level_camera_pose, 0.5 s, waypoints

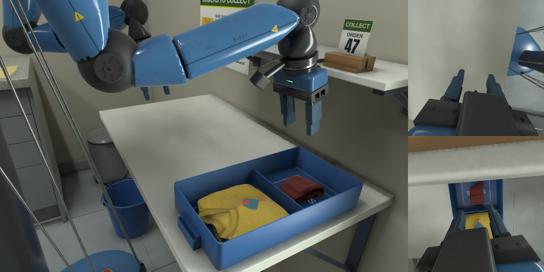R 208 237 551, 23 97 12, 56 -3 -83, 50. L -137 254 805, 23 97 -11, -90 17 -39, 50. Base. Camera 1257, 1 44 90, 100 -1 0
R552559388523597512556497417050 L466563451523597489410517461050 B500500500

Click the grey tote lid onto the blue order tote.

R550556387524596513570492429050
